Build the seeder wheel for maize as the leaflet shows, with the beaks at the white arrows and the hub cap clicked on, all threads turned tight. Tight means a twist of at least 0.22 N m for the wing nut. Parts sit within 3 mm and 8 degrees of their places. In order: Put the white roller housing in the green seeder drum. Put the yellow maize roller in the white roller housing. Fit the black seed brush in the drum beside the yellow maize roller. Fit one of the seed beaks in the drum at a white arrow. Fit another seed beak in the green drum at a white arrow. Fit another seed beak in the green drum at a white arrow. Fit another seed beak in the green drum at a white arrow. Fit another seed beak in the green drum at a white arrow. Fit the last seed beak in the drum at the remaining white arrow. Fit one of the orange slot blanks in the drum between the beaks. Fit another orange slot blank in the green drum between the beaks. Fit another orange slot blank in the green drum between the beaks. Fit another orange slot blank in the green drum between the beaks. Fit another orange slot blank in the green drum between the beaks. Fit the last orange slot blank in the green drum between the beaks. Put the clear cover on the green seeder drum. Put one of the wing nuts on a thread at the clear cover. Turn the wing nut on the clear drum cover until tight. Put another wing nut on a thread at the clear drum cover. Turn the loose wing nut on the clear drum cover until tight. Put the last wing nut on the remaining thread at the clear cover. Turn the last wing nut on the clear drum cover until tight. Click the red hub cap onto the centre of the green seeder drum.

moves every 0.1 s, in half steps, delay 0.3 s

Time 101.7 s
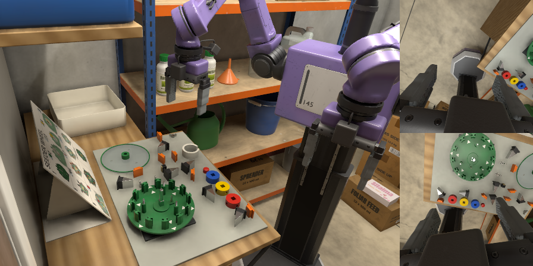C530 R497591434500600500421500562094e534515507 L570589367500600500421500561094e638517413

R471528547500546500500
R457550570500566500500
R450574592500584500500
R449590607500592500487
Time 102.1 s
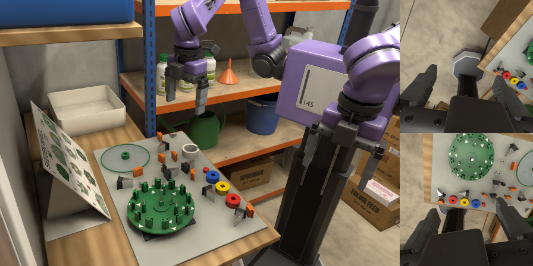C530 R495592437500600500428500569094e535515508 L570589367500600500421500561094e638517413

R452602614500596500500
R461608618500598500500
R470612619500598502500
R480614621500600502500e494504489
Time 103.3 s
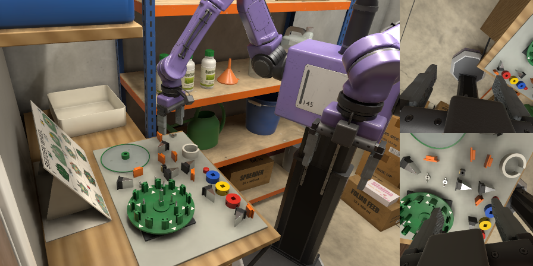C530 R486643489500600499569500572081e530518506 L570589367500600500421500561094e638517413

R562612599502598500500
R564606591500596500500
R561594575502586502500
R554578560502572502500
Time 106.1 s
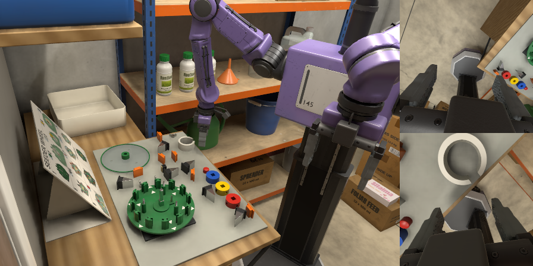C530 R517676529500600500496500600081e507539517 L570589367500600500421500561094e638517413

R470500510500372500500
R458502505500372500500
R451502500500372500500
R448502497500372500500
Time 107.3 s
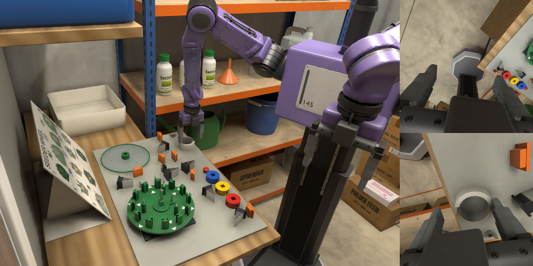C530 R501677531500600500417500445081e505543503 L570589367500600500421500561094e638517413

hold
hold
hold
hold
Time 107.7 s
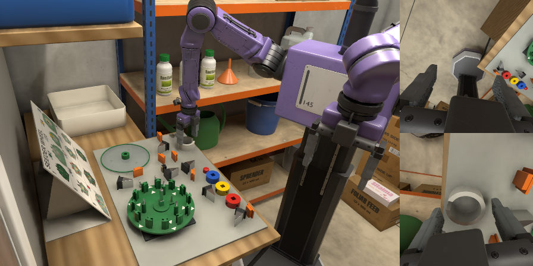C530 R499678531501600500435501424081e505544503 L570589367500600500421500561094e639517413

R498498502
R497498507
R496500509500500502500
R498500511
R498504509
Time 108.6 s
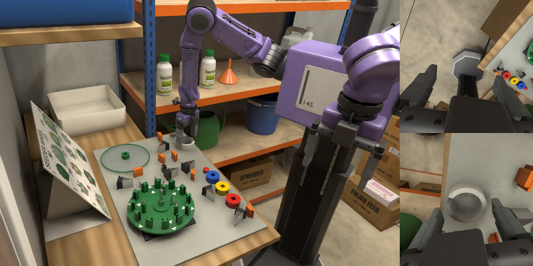C530 R499679532500600500435500424081e504544505 L570589367500600500421500561094e639517413

R500532500
R500526500
R500518500
R500510500
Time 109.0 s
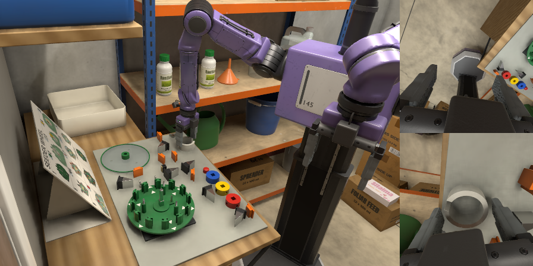C530 R499683532500600501435500424081e502548507 L570589367500600500421500561094e639517413

R502506500498500500460
R500502500498500500460
R500500500500500500460
R500500500500500500490
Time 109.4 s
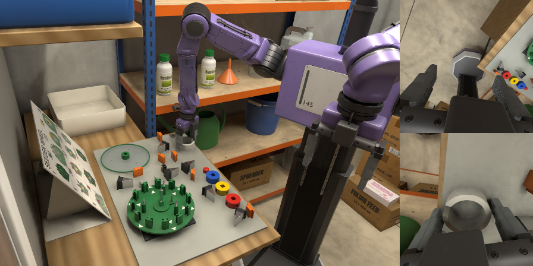C530 R499686532500600500435500424073e501550508 L570589367500600500421500561094e639517413

R500498498500500500490
R499486496500500500490
R498470490
R496442470500498500500
R493418446
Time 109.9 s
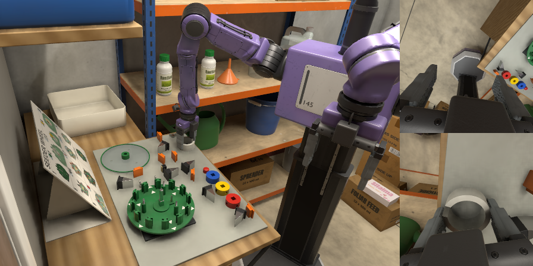C530 R498685532500600500436500424070e501550508 L570589367500600500421500561094e639517413

R487398417500496500500
R484390395500496500500
R483390379500496500500
R481396369500496498500
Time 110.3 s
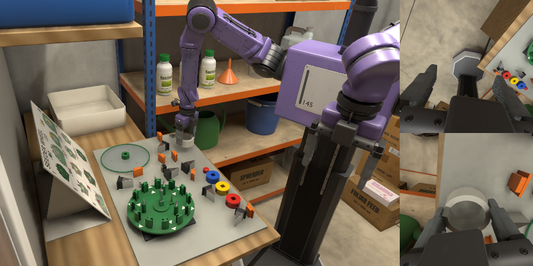C530 R497674525499600500436499423070e508540498 L570588367500600500421500561094e638517413

R480402363500494498500
R480410357e639488391
R479416353500494498500e624484429
R478422347e601478465
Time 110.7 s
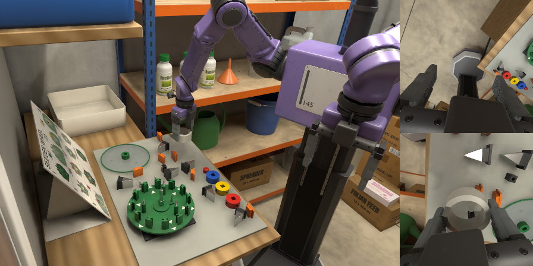C530 R494657506499600500438499421070e529532474 L570589367500600500421500561094e638517413

R475428344500496498500e575476488
R473436342500496498500e553480499
R472446338500494500500e531490500
R471458334e513502493
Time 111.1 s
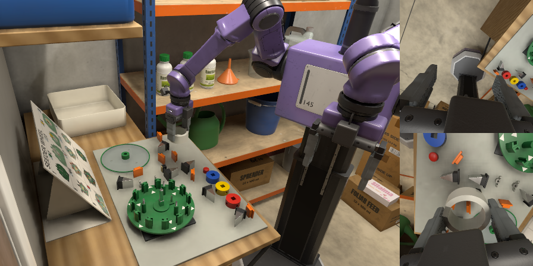C530 R490644482499600500440500420070e547530465 L570589367500600500421500561094e638517413

R471478332498494500500e499524476
R471504334e487546460
R475546350498494500500e473570448
R479584370e460586447
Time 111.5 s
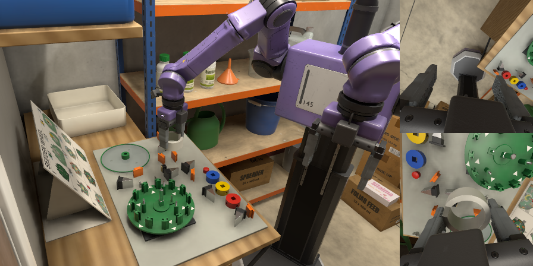C530 R486637456500600501442500418070e551529464 L570588367500600500421500561094e638517413

R485618407498494500500e451592453
R490636443e449590464
R496632472498496500500e453582473
R498616490e461570482
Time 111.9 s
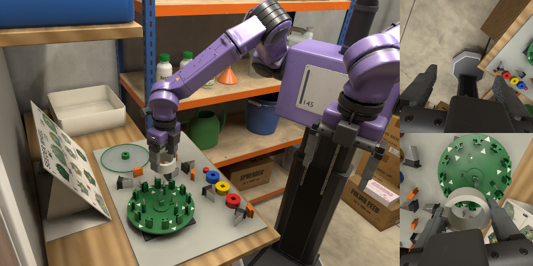C530 R482647435500600501445501417070e546542455 L570589367500600500421500561094e639517413

R500586500
R500558502498498502500
R500534502
hold
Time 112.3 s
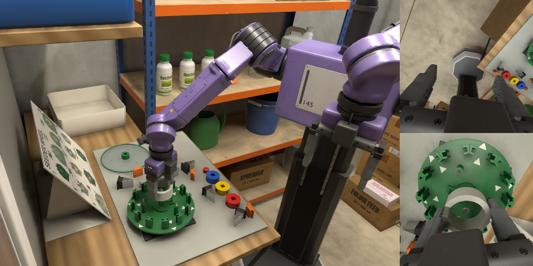C530 R481666431500600501446501416070e539554452 L570589367500600500421500561094e639517413

hold
hold
hold
R500500502
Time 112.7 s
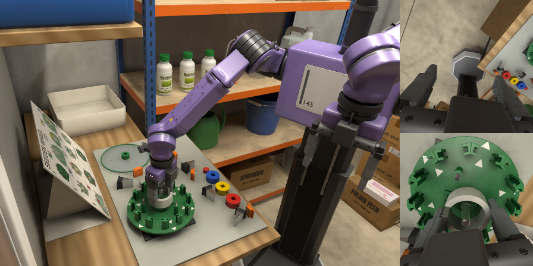C530 R481670431499600500447500415070e538556451 L570589367500600500421500561094e639517413

R500502502502500498500
R500504502
R500508502
R500510502
R500512500
R500514500
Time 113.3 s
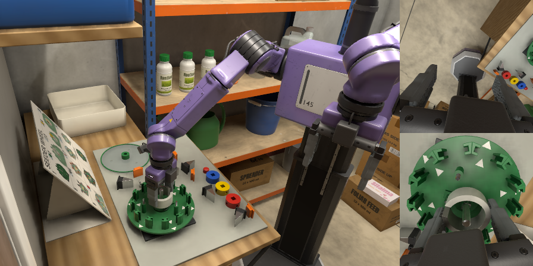C530 R481670431500600501447501415070e538557451 L570589367500600500421500561094e638517413

R502514500
R500518500
R500522500
R500522500
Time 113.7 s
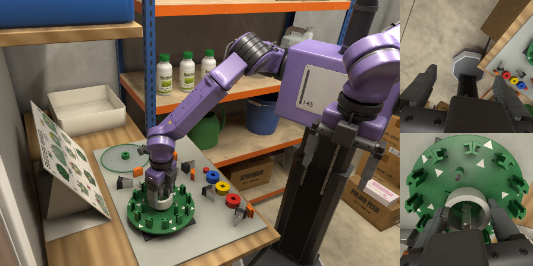C530 R481672432500600501447501415070e537558451 L570589367500600500421500561094e638517413

R500518500
R500512500
hold
hold
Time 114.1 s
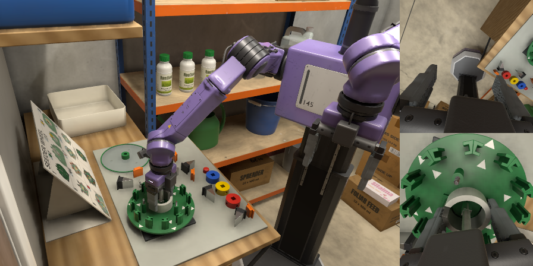C530 R481676432500600501447501415070e536561450 L570589367500600500421500561094e639517413

hold
hold
R502502500500500500510
R502502500500500500509
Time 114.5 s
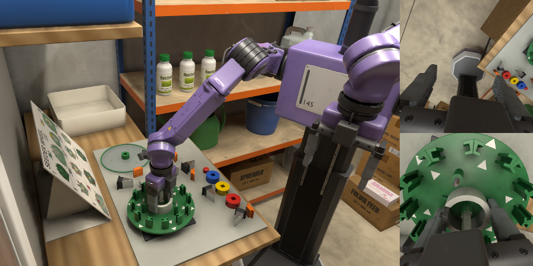C530 R481677432500600500447500415070e536561450 L570589367500600500421500561094e638517413

hold
hold
Re491494506
Re482490512
Re475486517
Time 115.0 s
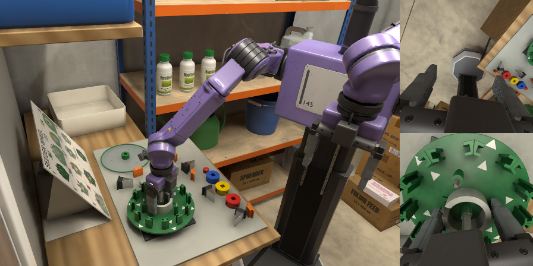C530 R481677431500600500447500415079e536561450 L570589367500600500421500561094e638517413

R498488500
R498472500
R500446500
R502422500
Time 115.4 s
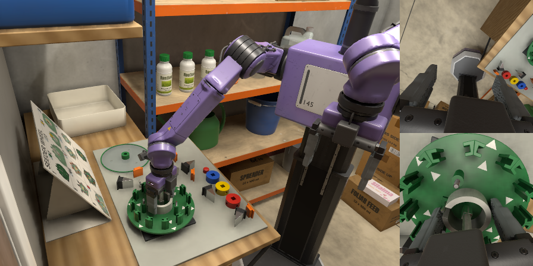C530 R481677431500600501447500415079e533559452 L570589367500600500421500561094e638517413

R505400503500506500500
R512382508500514500500
R528380519500530500500e561416520
R552390532500548500500e575412525
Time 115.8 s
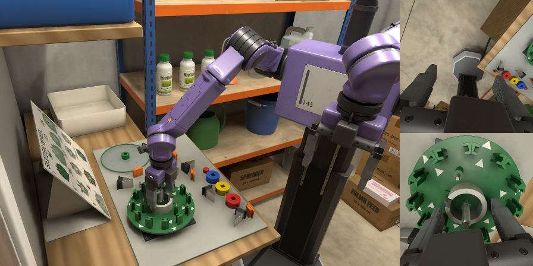C530 R481666431500600500446500416079e537552454 L570589367500600500421500561094e638517413

R556418535500548498500e558424531
R542452526502534498500e527446531
R526480515502518498482e498464529
R542500526502526498500e509470523
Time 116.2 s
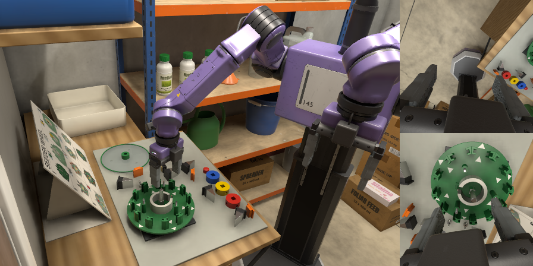C530 R487649435499600500431499428079e547538457 L570589367500600500421500561094e638517413

R577514547500546498500e530460526
R612532566500566500500e535456531
R631548577500576500500e527462529
R633568578500578500500e506478521
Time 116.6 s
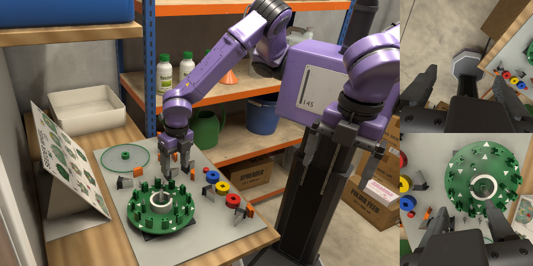C530 R494647439500600500420500440061e549532461 L570589367500600500421500561094e638517413

R626582576500578500500e489496508
R615594570502580498500e461512500
R606596566502580498500e427526501
R592590556502572498500e392538512
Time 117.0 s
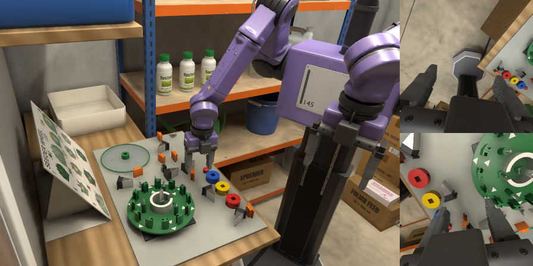C530 R515656451499600499402499478061e552528465 L571588367500600500421500561094e638517413

R573580548502562500500e360550535
R550562534500542500500e366552542
R529544522500526500500e394548541
R515526511e436532526
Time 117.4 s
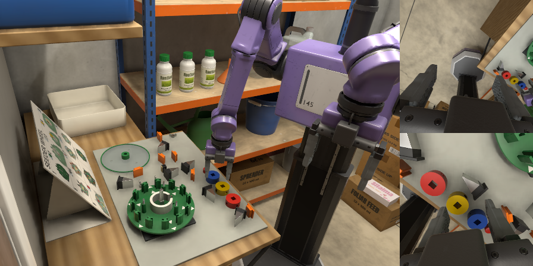C530 R530671460500600500402500519061e537533467 L570589367500600500421500561094e638517413

R507514503e468518513
Re487508505
hold
hold
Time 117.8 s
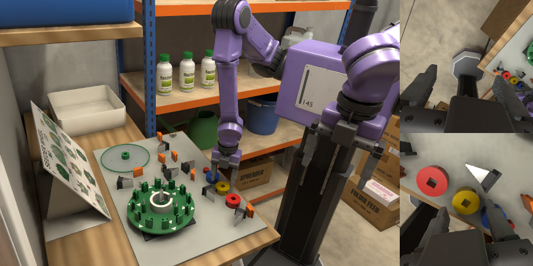C530 R533677463500600500405500530061e524539472 L570589367500600500421500561094e639517413

hold
R500504502
R500508502502500500500
R500516502
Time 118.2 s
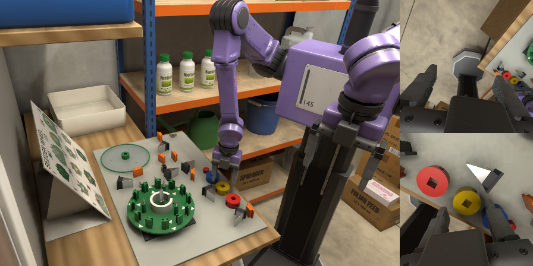C530 R534677463500600500405500530061e523539472 L570589367500600500421500561094e638517413

R500522502
R498528500
R498528500
R498524500
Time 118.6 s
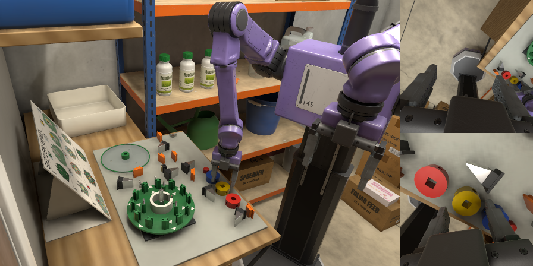C530 R534679463500600501405500530061e522542471 L570589367500600500421500561094e638517413

R500518500
hold
R502504500500500502460
R502500500500500502460
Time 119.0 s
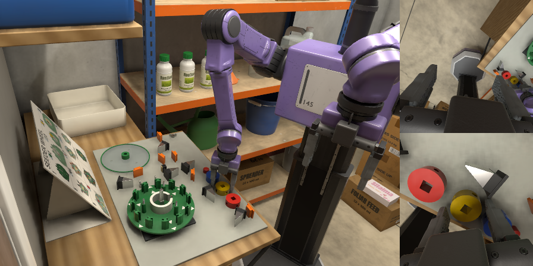C530 R533683463500600500405500530061e518546471 L570589367500600500421500561094e638517413

R500500500500500500460
R500500500500500500490
R500500500500500500490
R500500500500500500490e481506518
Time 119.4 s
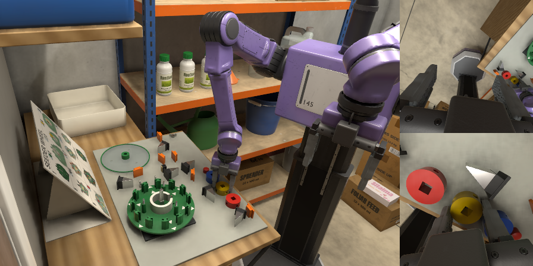C530 R534684463500600501404500530051e518547471 L570589367500600500421500561094e638517413

Re466512534
Re455518548
R500498502e452520555
R500482502e471498547
R500458500
